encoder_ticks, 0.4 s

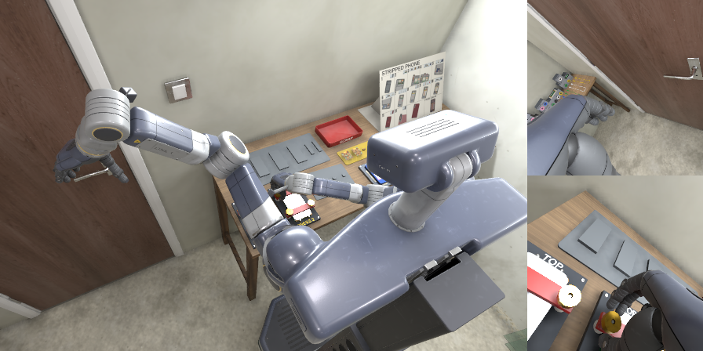R joints 12 34 -71 96 0 -89 62, 460 13 912, 0 0 -100, 100 -3 0, 31, tips 15 23 124, 24 70 125, 6 69 126, -10 40 65, -22 39 59. L joints 10 107 44 73 -73 -107 -26, 423 528 1367, 0 0 -100, -59 -80 0, 96, tips 15 12 123, 21 -106 124, 4 -106 125, -13 -107 122, -28 -104 102. Torso joints 658. Base. Camera -95 392 1919, 53 -29 -80, -44 -90 4
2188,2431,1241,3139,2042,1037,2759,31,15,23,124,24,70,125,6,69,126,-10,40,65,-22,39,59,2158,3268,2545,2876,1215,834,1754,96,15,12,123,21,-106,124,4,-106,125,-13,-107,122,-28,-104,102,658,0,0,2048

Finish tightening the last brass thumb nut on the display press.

2190,2429,1239,3140,2041,1037,2759,7,16,37,122,24,61,125,6,59,123,-10,40,66,-21,39,59,2158,3268,2545,2875,1215,834,1754,96,15,12,123,21,-106,124,4,-106,125,-13,-107,122,-28,-104,102,658,0,0,2048
